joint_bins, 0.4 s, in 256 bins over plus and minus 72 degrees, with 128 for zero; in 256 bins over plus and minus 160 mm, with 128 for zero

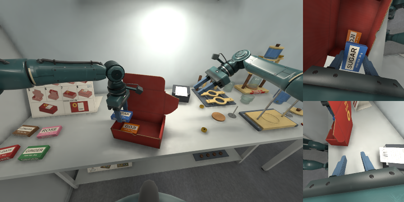R joints 93 42 -92 51 139 -87 -85, 584 -242 192, -4 74 -67, 100 5 0, 44. L joints 106 30 -109 92 104 -79 -45, 489 124 116, 0 1 -100, -97 24 0, 55. Torso joints 290. Base. Camera 116 -2 472, 80 -1 -60, -2 -100 0

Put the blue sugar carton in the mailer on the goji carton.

128 128 128 128 128 128 128 101 117 120 123 123 121 140 131 122 129 128 128 128
